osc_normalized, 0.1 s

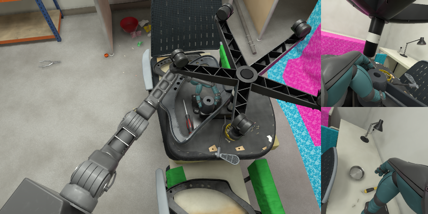R 548 18 1190, 0 0 -100, 100 0 0, 96, tips 15 -12 123, 21 106 124, 4 106 125, -13 107 122. L 253 798 911, 52 -64 -57, -84 -50 -20, 52, tips 18 -9 125, 21 -76 125, 4 -77 125, -13 -75 122. Base. Camera 340 200 1890, -25 43 -87, 89 46 -3

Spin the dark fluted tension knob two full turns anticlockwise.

[0.000, 0.000, 0.000, 0.000, 0.000, 0.000, -1.00, 0.000, 0.000, 0.000, 0.000, 0.000, 0.000, 0.000, 0.000, 0.000, 0.000, 0.000, 0.000, 0.003, 0.000, -0.003, -0.001, 0.005, 0.182, 0.22, 0.000, 0.000, 0.000, 0.000, 0.000, 0.000, 0.000, 0.000, 0.000, 0.004, 0.011, -0.006, 0.000, 0.000, 0.000]
